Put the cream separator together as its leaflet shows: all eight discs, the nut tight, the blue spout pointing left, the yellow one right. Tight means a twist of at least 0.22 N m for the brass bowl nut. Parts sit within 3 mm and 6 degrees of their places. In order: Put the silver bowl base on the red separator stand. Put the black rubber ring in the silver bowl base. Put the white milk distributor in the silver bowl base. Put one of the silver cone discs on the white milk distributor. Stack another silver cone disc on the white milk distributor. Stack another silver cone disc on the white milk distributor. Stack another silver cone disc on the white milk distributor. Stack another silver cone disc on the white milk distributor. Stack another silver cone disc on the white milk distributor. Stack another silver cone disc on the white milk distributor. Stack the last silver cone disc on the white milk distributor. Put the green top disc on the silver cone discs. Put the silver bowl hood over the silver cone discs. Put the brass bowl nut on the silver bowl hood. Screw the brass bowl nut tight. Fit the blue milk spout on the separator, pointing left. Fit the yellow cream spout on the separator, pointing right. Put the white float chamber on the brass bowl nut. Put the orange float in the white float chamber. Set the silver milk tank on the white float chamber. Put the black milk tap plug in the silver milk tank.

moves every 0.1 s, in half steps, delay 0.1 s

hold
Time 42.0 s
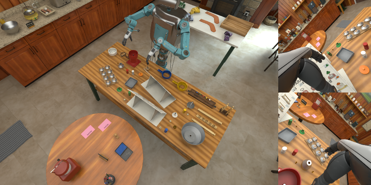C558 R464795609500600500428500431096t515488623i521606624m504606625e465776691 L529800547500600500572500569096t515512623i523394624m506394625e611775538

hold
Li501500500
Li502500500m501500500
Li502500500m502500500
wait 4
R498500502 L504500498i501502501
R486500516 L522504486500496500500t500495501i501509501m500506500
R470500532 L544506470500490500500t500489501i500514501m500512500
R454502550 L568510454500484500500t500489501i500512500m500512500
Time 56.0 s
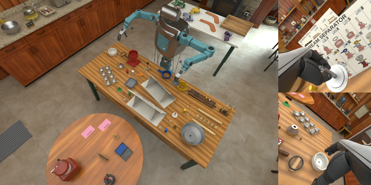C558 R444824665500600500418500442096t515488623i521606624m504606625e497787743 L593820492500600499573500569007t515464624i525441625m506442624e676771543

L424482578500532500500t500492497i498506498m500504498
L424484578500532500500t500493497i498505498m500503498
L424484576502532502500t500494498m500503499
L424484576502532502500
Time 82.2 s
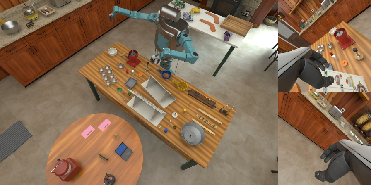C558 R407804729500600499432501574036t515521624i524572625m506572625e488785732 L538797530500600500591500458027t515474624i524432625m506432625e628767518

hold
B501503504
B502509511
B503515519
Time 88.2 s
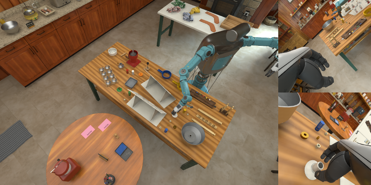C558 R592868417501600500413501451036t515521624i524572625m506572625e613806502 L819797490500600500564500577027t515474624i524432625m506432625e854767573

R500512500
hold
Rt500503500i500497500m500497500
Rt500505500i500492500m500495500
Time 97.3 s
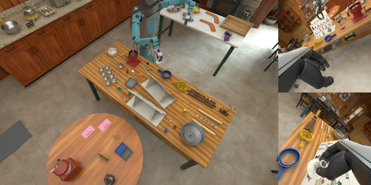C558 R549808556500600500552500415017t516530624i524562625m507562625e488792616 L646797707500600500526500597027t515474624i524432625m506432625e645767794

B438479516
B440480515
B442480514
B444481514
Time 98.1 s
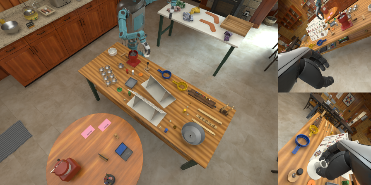C558 R517808582500600500560500420017t516530624i524562625m507562625e451792636 L600797741500600500517500599027t515474624i524432625m506432625e591767828

B455485511
B458486511
B461487510
B464488509
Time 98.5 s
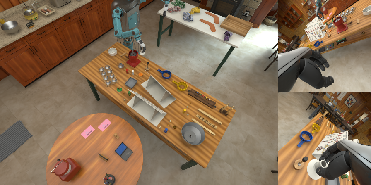C558 R504808591501600500562500422017t516530624i524562625m507562625e436792643 L582797752500600500514500599027t515474624i524432625m506432625e569767840

B467489508
B470490508
B472491507
B475492506
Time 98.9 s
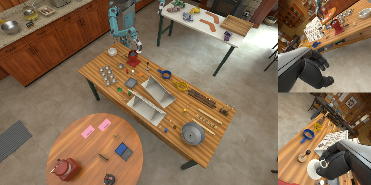C558 R495808597501600500564500423017t516530624i524562625m507562625e424792648 L568797761500600500511500599027t515474624i524432625m506432625e553767848

B479493505
B483494504
B485495504
B488496503
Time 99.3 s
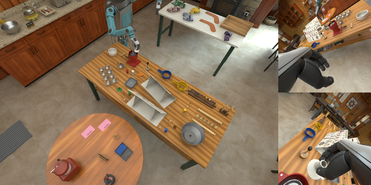C558 R489808601501600500565500424017t516530624i524562625m507562625e417792651 L560797765500600500510500600027t515474624i524432625m506432625e542767853

Rt500506499m500498500 B492497502
B495499501
B498499501
B498497503
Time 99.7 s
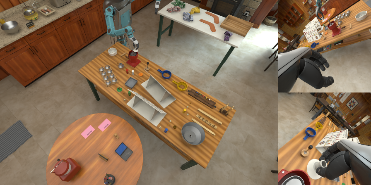C558 R487808602501600500566500425017t516531624i524562625m507563625e414792652 L556797767500600500509500600027t515474624i524432625m506432625e537767855

Rt500504499 B495493506
Rt500503499 B490489511
B486484515
Rt500503499m499498499 B483479519
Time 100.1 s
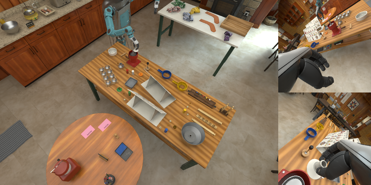C558 R487808602500600500568500426017t516530624i524562625m507562625e413792651 L553797769499600500507500600027t515474624i524432625m506432625e533767856

B480475524
Rt500505499 B476471528
Rt501506499m500498499 B473467531
Ri499497499m500497499 B470464534
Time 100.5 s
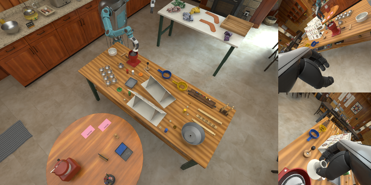C558 R486808604500600500573500432017t515530624i524562625m506562625e409792647 L539797775499600500499500600027t515474624i524432625m506432625e514767860

B468460538
B466456541
B464453543
B461451546
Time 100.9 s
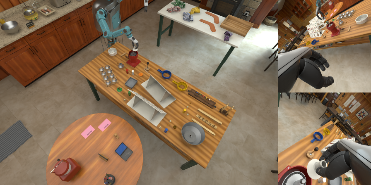C558 R484808606500600500581500441016t516530624i523562625m506562625e403792640 L517797782499600500487500599027t515474624i524432625m506432625e483767864

B460449548
B459447550
Rt500505499 B457445551
B456443552
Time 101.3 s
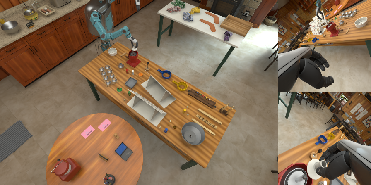C558 R482808608500600500589500454016t516530624i523562625m506562625e397792630 L488797787500600500473500596027t515474624i524432625m506432625e444767863

B456442553
Rm500498500 B456442554
Rt500505499 B455442554
B455443554
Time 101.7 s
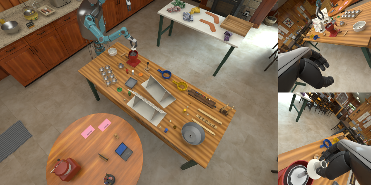C558 R480808609500600500595500469017t516530624i523562625m506562625e392792617 L456797787500600500457500590027t515474624i524432625m506432625e400767855

Rt500504499i500498500m500498499 B456444553
Rt500503499m500499499 B457444552
Rt500502499 B458446550
Ri500499500 B459448548
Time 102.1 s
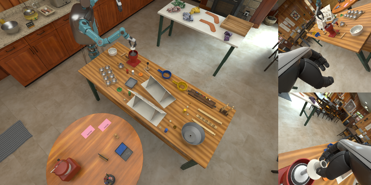C558 R477808611500600500599500484017t515530624i524562626m506562625e389792604 L425797783500600500443500582027t515474624i524432625m506432625e359767840

Rt500502500 B461450547
Rt500505499i500498499 B463452545
Rt500506499i500497499m500498500 B465455542
B467459538
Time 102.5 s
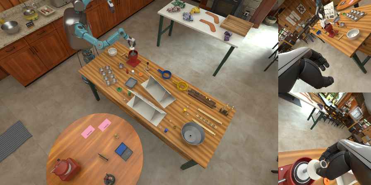C558 R474808612500600500600500499017t515530624i524562625m506562625e388792593 L399797774500600500432500574027t515474624i524432625m506432625e324767821

Rt501505499m500497499 B470462535
Rt501504499m500498499 B472466533
Rt501503499i499498499 B475470529
Rt500502500 B479474525
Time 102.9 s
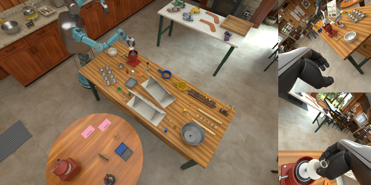C558 R473808612500600501600500509017t515530624i524562625m506562626e389792584 L380797766500600500425500566027t515474624i524432625m506432625e300767804

Ri499499500 B482478521
Rt501504499 B485482517
Rt501505499i500498500 B489487512
Rt501504499 B493492508
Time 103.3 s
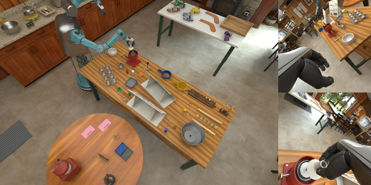C558 R471808612500600501599500515017t515530625i524562626m506562625e390792578 L370797760500600500421500561027t515474624i524432625m506432625e286767792

Rt500502499i500498499 B497496504
Rm500499500
Rt500502500i500499500
Rt500504500i500499500
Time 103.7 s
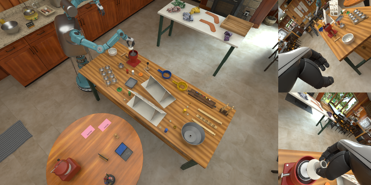C558 R471808612500600501599500516017t515529624i524562625m506562626e390792577 L368797759500600500420500560027t515474624i524432625m506432625e283767789

Rt501507499i499497499m500497499
Rt500505499
hold
Rt500503499
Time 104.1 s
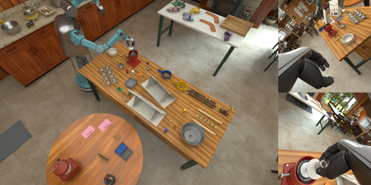C558 R471808612500600501599500516017t515530625i524562625m506562626e390792577 L368797759500600500420500560027t515474624i524432625m506432625e284767789

Ri500498500m500498499
hold
hold
R514504500t500503500
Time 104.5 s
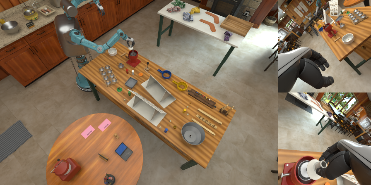C558 R471808612500600501599500516017t515530625i524562626m506562625e390792577 L368797759500600500420500560027t515474624i524432625m506432625e284767789

R526508502
R532510502i500499500
R530510502m500499500
R518506502
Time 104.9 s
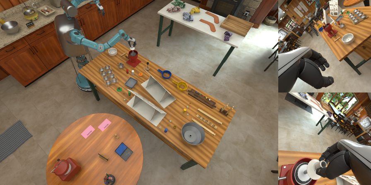C558 R476810612500600501599500516017t515529625i524562626m506562625e392791580 L368797759500600500420500560027t515474624i524432625m506432625e284767789

hold
hold
R500500498
hold
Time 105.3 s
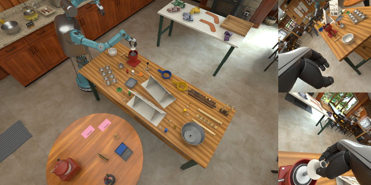C558 R478811613500600500599500516017t515530625i524562626m506562626e392790582 L368797759500600500420500560027t515474624i524432625m506432625e284767789

R500512500t500502499
R500532500
R500550500
R500558500
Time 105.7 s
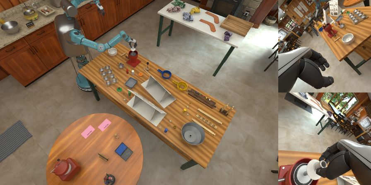C558 R478815612500600500599500516017t515529625i524562626m506562626e392791582 L368797759500600500420500560027t515474624i524432625m506432625e283767789

R500560500
R500560500
R500556500
R500548502
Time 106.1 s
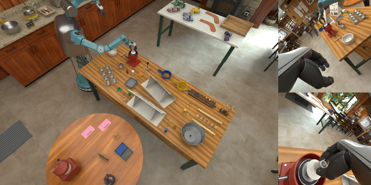C558 R478828612500600500599500516018t515529625i524562626m506562626e390797581 L368797759500600500420500560027t515474624i524432625m506432625e283767789

R500532500t500501500i500499500m500499500
R500514500t500501500i500501500m500501500
Rt500499500
Rt500498500i500502500m500502500
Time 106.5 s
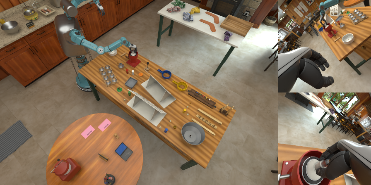C558 R478833612500600501599500516018t515529625i524562626m506562626e389800581 L368797759500600500420500560027t515474624i524432625m506432625e283767789

Rt500497500i500503500m500503500
Rt500497500i500503500m500503500
Rt500493500i500509500m500508500
Rt500496499i500507499
Rm500505499
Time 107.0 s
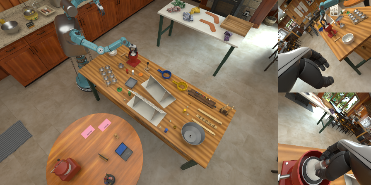C558 R478833612500600501599500516027t515525625i524567626m506567626e389800581 L368797759500600500420500560027t515474624i524432625m506432625e283767789

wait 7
R500500502
hold
hold
hold
R500470500500502500500t500493500i500506500m500506500
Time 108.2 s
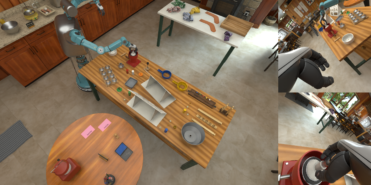C558 R478833613500600500599500516034t515522624i524572625m506572625e389800581 L368797759500600500420500560027t515474624i524432625m506432625e284767789

R498438500500506500500t500488500i500512500m500512500
R496418498500510500500t500483500i500516500m500516500
R490418494500510500500i500513500m500513500
R476444484500510500500m500507500
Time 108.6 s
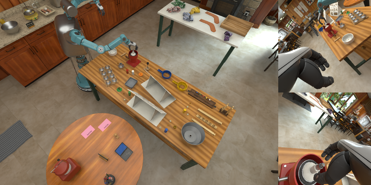C558 R478823613500600501599500512056t515512624i524583625m506583625e390796581 L368797759500600500420500560027t515474624i524432625m506432625e284767789

R460476476500508500500
R456500472500506502500
R458510474500506502500e474512452
R446524468500508502500
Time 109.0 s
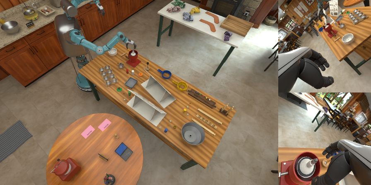C558 R471815608501600501600499506070t515504624i524590625m506589625e388796575 L368797759500600500420500561027t515474624i524432625m506432625e284767789

R428536456500512500500
R416546448500514500500
R414550448500512502500
R416554450500512502500
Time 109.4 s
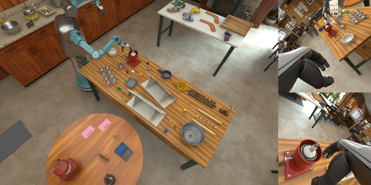C558 R457822600501600500600499498070t515504624i524590625m506589625e377800559 L368797759500600500420500560027t515474624i524432625m506432625e283767789

R418552450500514502500
R432542458502512502500
R448532468502508502500e456440448
R456528472500506502500e466426456
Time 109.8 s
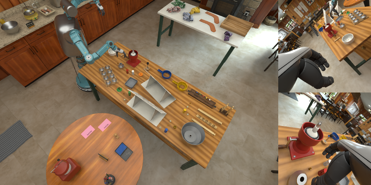C558 R440832590501600501599499489070t515504624i524590625m506589625e362796543 L368797759500600500420500561027t515474624i524432625m506432625e283767789

R458526476500506502500e474422466
R462524482500506502500e476460478
R466522484e470514488
R468522480500504500500e460550492
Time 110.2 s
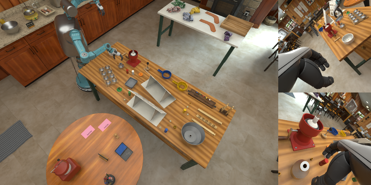C558 R431838586500600501599500485070t515504624i524590625m506589625e355783536 L368797759500600500420500560027t515474624i524432625m506432625e283767789

R468520478500506500500
R466522478500506500500
R454534472498508502500
R436550462498510502500
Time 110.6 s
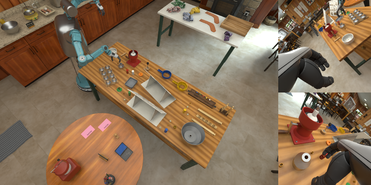C558 R424842581501600501598500481070t515504624i524590625m506589625e346794535 L368797759500600500420500560027t515474624i524432625m506432625e284767789

R424560454500512500500
R422566452500514500500e392544505
R432560460498512500500
R446550468498510500500
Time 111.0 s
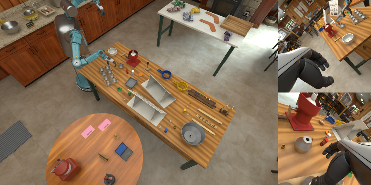C558 R409854573500600501596500473070t515504624i524590625m506589625e326805535 L368797759500600500420500560027t515474624i524432625m506432625e283767789

R466532480
R486514492
hold
hold
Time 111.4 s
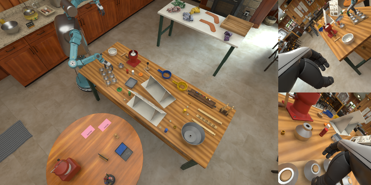C558 R402861568501600500595499469070t515504624i524590625m506589625e315808537 L368797759500600500420500560027t515474624i524432625m506432625e283767789

hold
R502520502
R502540504
R500552504500500498500
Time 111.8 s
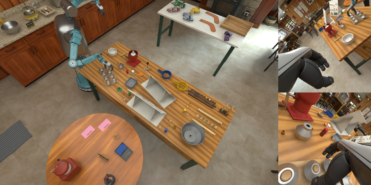C558 R402862568500600500595500469070t515504624i524590625m506589625e316808537 L368797759500600500420500560027t515474624i524432625m506432625e283767789

R500550504e498518510
R500538502
R502522500
R500510500
